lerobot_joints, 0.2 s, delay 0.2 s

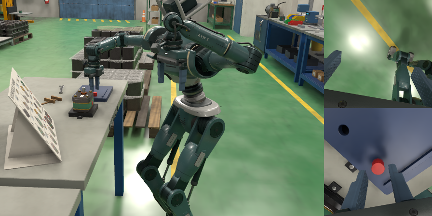R joints 71 79 -77 119 -96 87 99, 368 -351 67, 0 0 -100, -86 -52 0, 33. L joints 149 80 -122 104 106 -114 31, 351 438 294, 0 1 -100, 12 -99 -1, 110. Torso joints 394. Base. Camera 970 1476 623, -46 -82 -33, -88 48 3
{"right_j1.pos": 70.9, "right_j2.pos": 78.7, "right_j3.pos": -77.4, "right_j4.pos": 119.1, "right_j5.pos": -96.1, "right_j6.pos": 86.5, "right_j7.pos": 99.2, "right_grip.pos": 30, "left_j1.pos": 149.4, "left_j2.pos": 79.6, "left_j3.pos": -121.8, "left_j4.pos": 103.7, "left_j5.pos": 105.7, "left_j6.pos": -114.3, "left_j7.pos": 31.3, "left_grip.pos": 100, "t1.pos": 393.7, "forward.pos": 0.0, "left.pos": 0.0, "turn_left.pos": 0.0}

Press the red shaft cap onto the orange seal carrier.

{"right_j1.pos": 68.1, "right_j2.pos": 78.1, "right_j3.pos": -78.9, "right_j4.pos": 118.3, "right_j5.pos": -98.7, "right_j6.pos": 83.2, "right_j7.pos": 99.2, "right_grip.pos": 30, "left_j1.pos": 149.4, "left_j2.pos": 79.6, "left_j3.pos": -121.8, "left_j4.pos": 103.7, "left_j5.pos": 105.7, "left_j6.pos": -114.3, "left_j7.pos": 31.3, "left_grip.pos": 100, "t1.pos": 393.7, "forward.pos": 0.0, "left.pos": 0.0, "turn_left.pos": 0.0}
